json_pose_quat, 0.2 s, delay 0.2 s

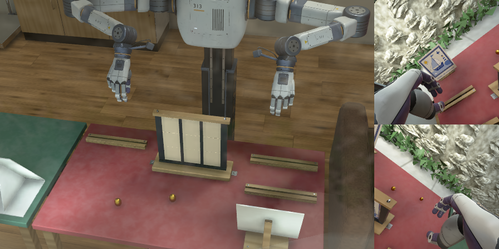R 493 -253 338, -1 0 -100, 100 0 -1, 39, tips 15 20 125, 24 74 125, 6 73 125, -10 40 66, -21 39 59. L 491 307 343, 0 0 -100, -100 0 0, 16, tips 15 -31 125, 24 -62 125, 6 -63 125, -10 -40 66, -21 -40 59. Base. Camera 1880 337 1419, -74 -19 -64, -22 97 -4
{"right": {"position": [0.493, -0.253, 0.338], "rotation": [0.002, -0.708, -0.706, 0.002], "gripper": 0.039, "thumb": [0.015, 0.020, 0.125], "index": [0.024, 0.074, 0.125], "middle": [0.006, 0.073, 0.125], "ring": [-0.010, 0.040, 0.066], "little": [-0.021, 0.039, 0.059]}, "left": {"position": [0.491, 0.307, 0.343], "rotation": [0.001, -0.706, 0.708, -0.001], "gripper": 0.016, "thumb": [0.015, -0.031, 0.125], "index": [0.024, -0.062, 0.125], "middle": [0.006, -0.063, 0.125], "ring": [-0.010, -0.040, 0.066], "little": [-0.021, -0.040, 0.059]}, "base": [0.000, 0.000, 0.000]}

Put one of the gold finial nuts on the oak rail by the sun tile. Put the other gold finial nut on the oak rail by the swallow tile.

{"right": {"position": [0.491, -0.313, 0.342], "rotation": [-0.001, -0.709, -0.706, 0.003], "little": [-0.021, 0.040, 0.058]}, "left": {"rotation": [0.001, -0.707, 0.708, 0.000], "thumb": [0.015, -0.030, 0.124], "middle": [0.006, -0.062, 0.125], "ring": [-0.010, -0.041, 0.065], "little": [-0.022, -0.040, 0.058]}}
